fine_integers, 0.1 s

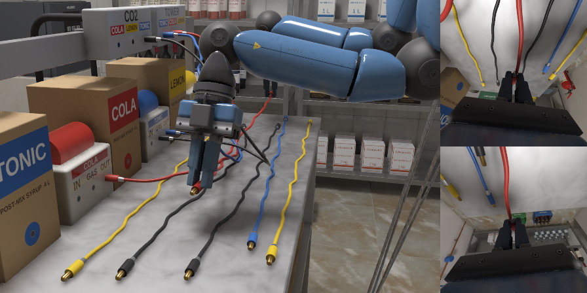R 468 -395 85, 1 -42 -91, 100 9 -3, 12. L 467 330 84, 5 42 -91, -100 9 -1, 12. Base. Camera 263 974 364, 24 -92 -31, -97 -26 0
46805,-39495,8501,18862,20793,-4491,1191,46731,32958,8410,-18776,20574,4075,1188,0,0,0

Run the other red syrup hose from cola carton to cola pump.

41708,-39504,9777,18369,21286,-4726,0,41704,33009,9704,-18345,20932,4077,0,27,-4,-2
